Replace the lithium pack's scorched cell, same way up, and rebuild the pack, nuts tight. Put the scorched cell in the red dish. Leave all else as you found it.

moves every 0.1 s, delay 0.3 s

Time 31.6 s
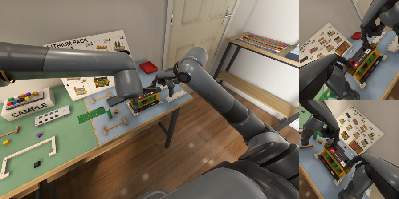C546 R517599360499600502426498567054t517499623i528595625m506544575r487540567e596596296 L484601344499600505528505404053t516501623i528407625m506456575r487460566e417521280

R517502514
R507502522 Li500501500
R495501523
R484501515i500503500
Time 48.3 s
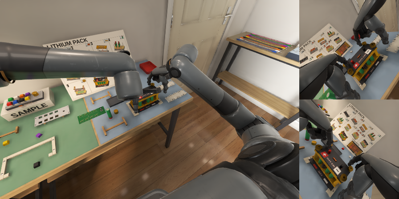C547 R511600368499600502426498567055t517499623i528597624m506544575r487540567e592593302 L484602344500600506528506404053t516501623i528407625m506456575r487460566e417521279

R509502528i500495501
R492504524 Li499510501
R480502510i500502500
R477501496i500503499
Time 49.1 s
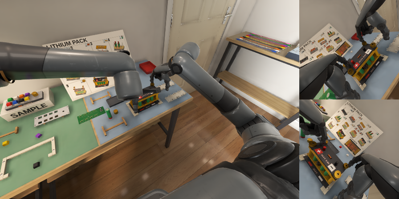C547 R513600373499600502426499567053t517499623i528594625m506544575r487540567e591592303 L484601344499600506528506404052t516501623i528409625m506456575r487460566e417521279

R520502508i500497501
R516502520i500496501
R505502526
R490502521
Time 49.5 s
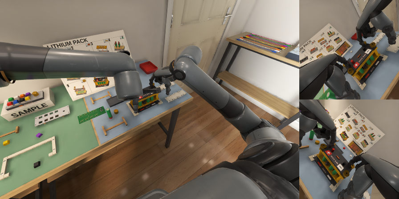C546 R515600366499600502425498566054t517499623i528596624m506544575r487540567e595594299 L484602344500600506528506404053t516501623i528407625m506456575r487460566e417521280

R480501509i501503500
R478501496i501504499
R484501484
R496501479
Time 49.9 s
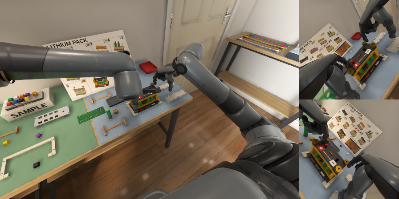C547 R517600373499600501425499567051t517499623i527590626m506544575r487540567e593592302 L483601344499600506528506404053t516501623i528408625m506456575r487460566e416521279

R511501484 Li499505501
R520502494
R520502508i500496501
R516501520i500495501
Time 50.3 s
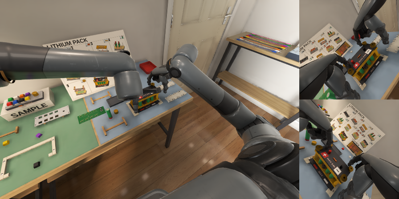C547 R511600368499600502426498567054t517499623i528596624m506544575r487540567e593593302 L484601344500600506528506404053t516501623i528408625m506456575r487460566e417521279

R505502527i500499501
R490503522 Li499507500
R480501509i500503500
R478501496i501504499
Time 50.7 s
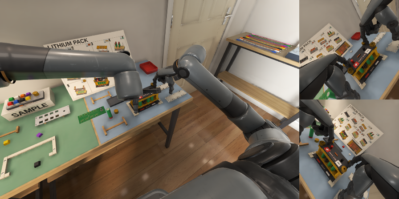C546 R518600369499600502425498566052t517499623i528590625m506544575r487540567e596593299 L484602344500600506528506404054t516501623i528406625m506456575r487460566e417522280

R484501484
R496501478i500500499
R511501484i500498500
R520501495
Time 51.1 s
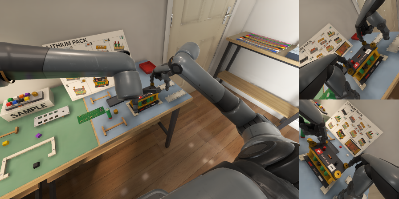C547 R513600373499600501426499567053t517499623i528594625m506544575r487540567e592592303 L484601344499600506528506404053t516501623i528408625m506456575r487460566e417521279

R520502508i500496501
R517502520
R506502527i500498501 Li499507502
R490502523 Li499508502
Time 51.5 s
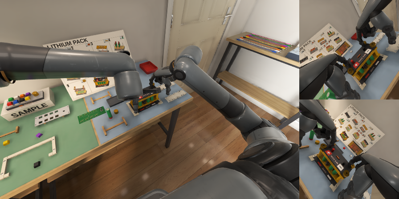C546 R515600366499600501425498566055t517499623i528597624m506544575r487540567e595593299 L484602344500600506528505404053t516501623i528407624m506456575r487460566e417521280

R480501509i500503500
R478501497i501505499
R485502485
R497501480
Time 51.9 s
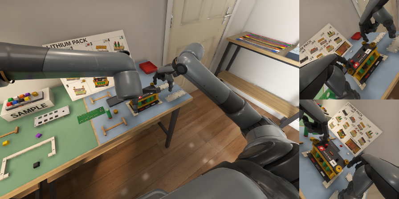C547 R517600373499600501425499566051t517499623i527589626m506544575r487540567e593592302 L483601344499600506528506404053t516501623i528407625m506456575r487460566e416521279

R511501485i500498500
R520502495i500497500 Li499505500
R520502508
R515502519
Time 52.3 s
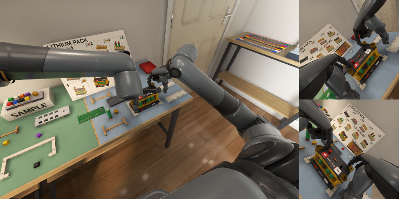C547 R511600368499600502426498567054t517499623i528595625m506544575r487540567e593593302 L484601344500600506528506404053t516501623i528408626m506456575r487460566e417521279

R501502522
R488501520
R480501509i500502500
R479501496e489505507
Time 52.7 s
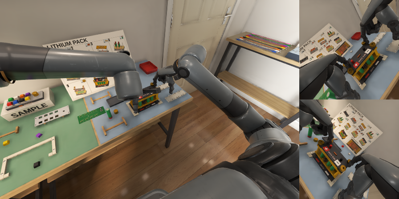C546 R519600369499600502425498567052t517499623i528591625m506544575r487540567e596592299 L484602344499600506528506404053t516501623i528407625m506456575r487460566e417521280

R486502485
R497501481i500498501
R511501485
R520502494i500497501
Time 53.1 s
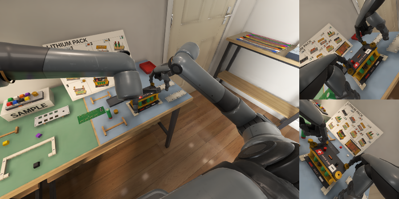C547 R512600373499600501426499567054t517499623i528595624m506544575r487540567e592592303 L484601344500600506528506404053t516501623i528408625m506456575r487460566e417521279

R520502508
R514502520i500499500
R501502523 Li499507501
R489502519i500501499
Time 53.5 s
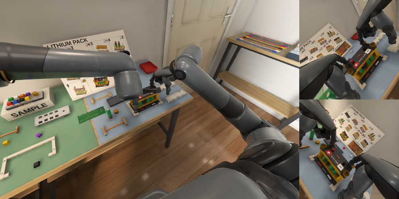C546 R515600366499600502425498566053t517499623i528593625m506544575r487540567e595593299 L484601344500600506528505404054t516501623i528406625m506456575r487460566e417521280

R481501508i500502499
R479501496
R485501485i500501500
R497501480
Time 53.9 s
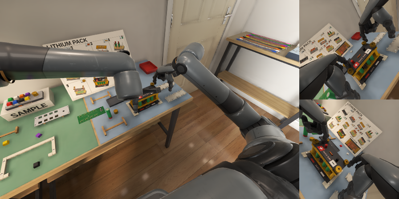C547 R517600373499600501426499567052t517499623i528591625m506544575r487540567e593592302 L484601344499600506528506404053t516501623i528407625m506456575r487460566e417521279

R511501485i500498501
R519501493i500497501 Li499506501
R516496497
R508493498
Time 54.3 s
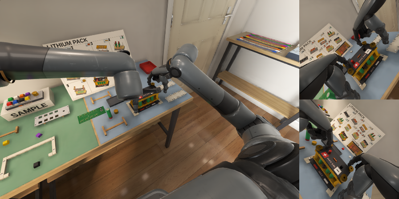C547 R511600368499600502426498567054t517499623i528595624m506544575r487540567e593593302 L484601344500600506528506404053t516501623i528407625m506456575r487460566e417521279

R502500499
R499508501
R499508502i500501499
hold
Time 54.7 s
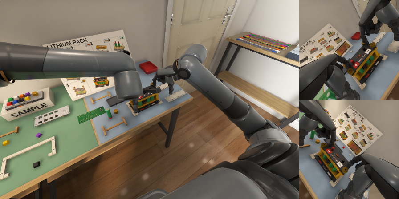C547 R517598365499600502426498567052t517499623i528592625m506544575r487540567e596593298 L484601344500600506528506404053t516501623i528407625m506456575r487460566e417521279

Ri500501500
hold
R500502500
R499502490
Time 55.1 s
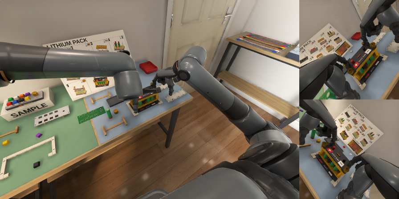C547 R517600364499600502426498567053t517499623i528593625m506544575r487540567e597593297 L484601344500600506528506404053t516501623i528407625m506456575r487460566e417521279

R500501480
R508501481
R516501488i500498500
R520501501
R519502514i500498500
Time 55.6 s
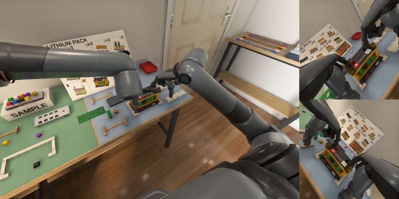C547 R517600359499600502425498567054t517499623i528595625m506544575r487540567e598594294 L484601344500600506528506404053t516501623i528407625m506456575r487460566e417521279

R508502522
R495501523i500501500 Li499507501
R484501514
R479501503
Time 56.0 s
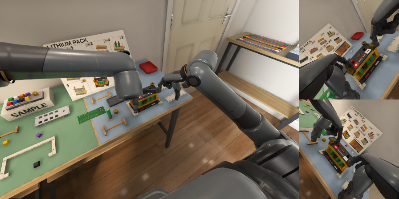C546 R524600358499600502425498567052t517499623i528592625m506544575r487540567e601594289 L484601344500600506528506404053t516501623i528407625m506456575r487460566e417521280

R482502490i500501500
R491501482
R505501482
R516501489i500497500
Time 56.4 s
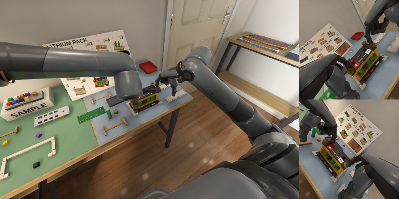C547 R519600363499600501426499567054t517499623i528595625m506544575r487540567e598593295 L484601344500600506528506404053t516501623i528408625m506456575r487460566e417521279

R520502502
R519502514i500498500
R508502522
R495502522i500501500
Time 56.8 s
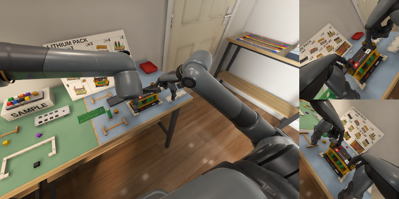C546 R520600356499600502425498566053t517499623i528594625m506544575r487540567e601594290 L484601344500600506528506404053t516501623i528407625m506456575r487460566e417521280

R484501514
R479500505i500503500
R483496502
R491493504
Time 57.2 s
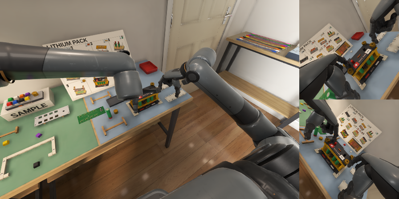C547 R524600363499600501425498567052t517499623i528591625m506544575r487540567e600593292 L484601344499600506528506404053t516501623i528407625m506456575r487460566e417521279

R495500504
R494510502
R495513501i500499500
R498512501 L499511499
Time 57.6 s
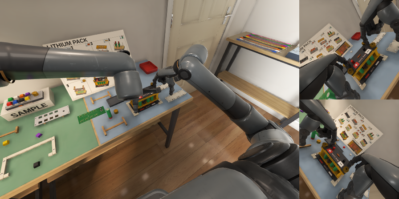C546 R517598364500600501426499567053t517499623i528594625m506544575r487540567e597592298 L484601344500600506528506404053t516501623i528407625m506456575r487460566e417521279

R500511501 L499505499
R500514501 L499498499
R500514501 L497496499
L495496497i500503500
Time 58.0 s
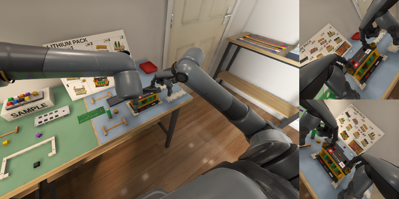C546 R516601364499600502426498567053t517499623i528593625m506544575r487540567e597593297 L484601344500600506528506404053t516501623i528407625m506456575r487460566e417521280

L494499488i500499499
L494502480i500499499
L502503478i500501500
L513502482
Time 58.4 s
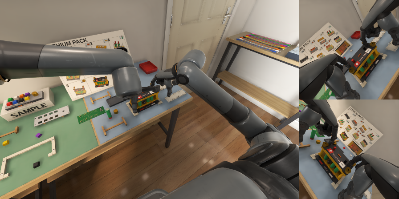C547 R515601364496600504426494566053t517499623i528593625m506544575r487540567e597594295 L483600342499600502528502404051t516501623i527411626m506456575r487460566e415520278

R501513501 L520501495
L522501507
L512501518i500498500
L501501523
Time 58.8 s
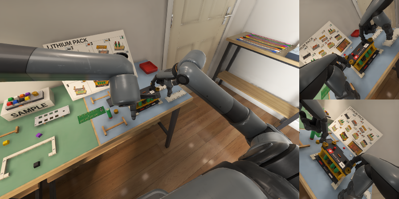C546 R515601365496600504426494567053t517499623i528593625m506544575r487540567e597595295 L483600334499600502528502404052t516501623i528409625m506456575r487460566e414519277

L488502518
L479502509
Ri500499501 L477502497
L482502486
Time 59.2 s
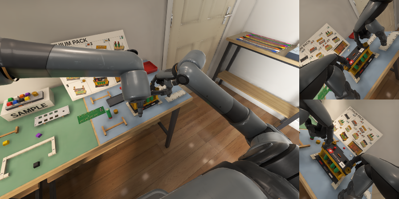C546 R515601364496600504426494566053t517499623i528593625m506544575r487540567e597595295 L489600339499600501528501404053t516501623i528408625m506456575r487460566e419520280

L496502481i499507501
L510502483i499509501
L521502493i499510501
L526503504i499510501
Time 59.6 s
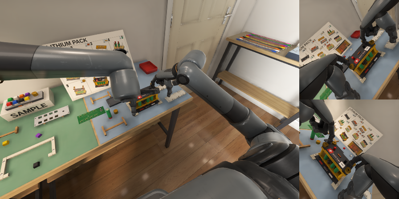C547 R515601364496600504425494566053t517499623i528592625m506544575r487540567e597595295 L482600338499600502527502404057t516501623i528400624m506456575r487460566e414520277

R502514500i500501500 L520503516
Ri500501500 L504502523i500499500
L488501518i500496500
R499512502i500497500 L478501509
